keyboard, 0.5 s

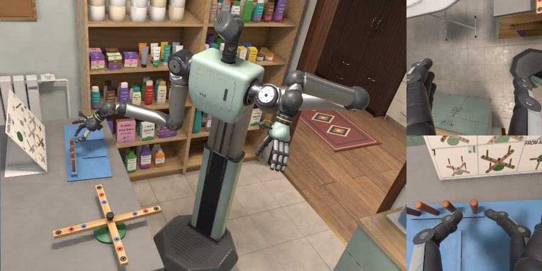R -505 1190 1610, -66 72 -23, -35 -1 94, 37, tips 0 -28 145, 23 102 129, 0 26 146, -23 102 129. L 356 802 1078, -21 91 -36, -30 29 91, 126, tips 0 76 145, 23 -74 147, 0 -74 147, -23 -74 147. Base. Camera 2151, 8 56 83, 99 -14 0

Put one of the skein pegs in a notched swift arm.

R> f11 w5 q1 L> a1
